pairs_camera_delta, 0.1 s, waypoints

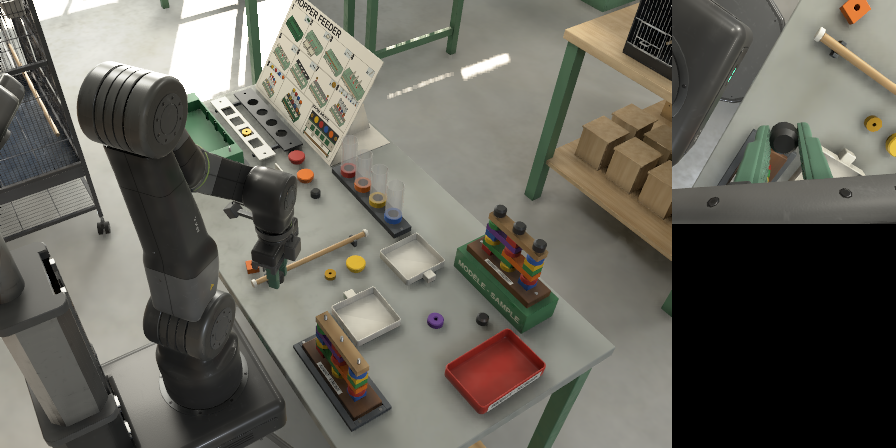R -113 101 1309, -2 70 72, 35 -67 66, 24. Base. Camera 1143, 1 -70 -71

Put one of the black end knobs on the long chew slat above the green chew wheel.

position x=+28 y=+21 z=-30 rotation rx=-0.4 ry=-8.1 rz=-8.9 grip=-24 | base forward=+0 left=+0 turn_left=-0.1
